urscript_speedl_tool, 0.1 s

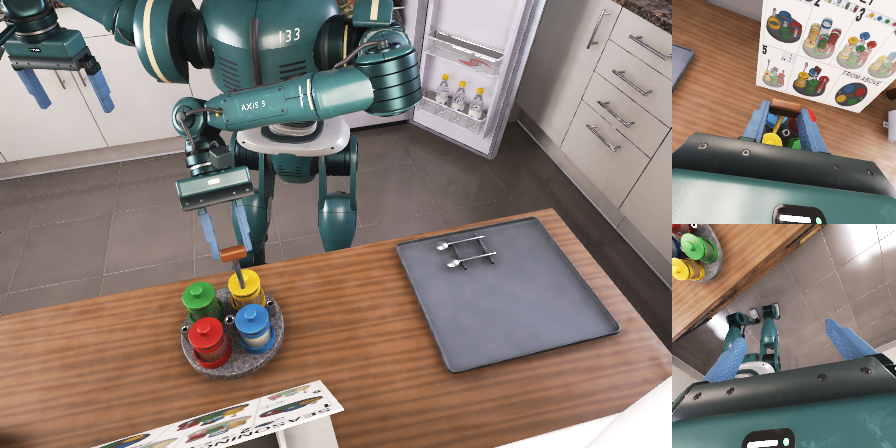R -466 409 676, 0 100 0, -99 0 13, 110. L -177 534 444, 22 71 -66, -94 -1 -33, 39. Base. Camera 785, -1 73 68, 100 2 0

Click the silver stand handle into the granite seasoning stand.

speedl(in_tool([0.000, 0.000, 0.000, 0.00, 0.00, 0.00]), a=5) # right
rq_move(0) # right
speedl(in_tool([-0.102, 0.112, 0.032, -0.03, 0.45, 0.02]), a=5) # left
rq_move(188) # left
set_base([0.000, 0.000, 0.00])
